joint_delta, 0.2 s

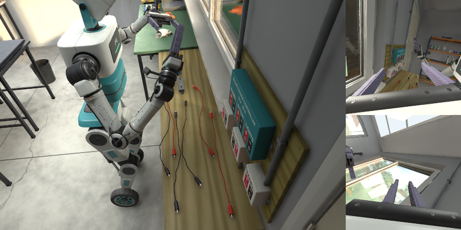R joints 20 21 5 119 -55 45 68, 449 -134 574, 28 76 59, 33 -65 68, 34. L joints 0 54 23 128 -56 58 -21, 396 178 457, 38 -92 -7, -87 -39 32, 128. Torso joints 388. Base. Camera 450 -1022 948, -5 73 -68, 100 0 -7

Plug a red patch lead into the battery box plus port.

R473521449531472336646500 B500500500
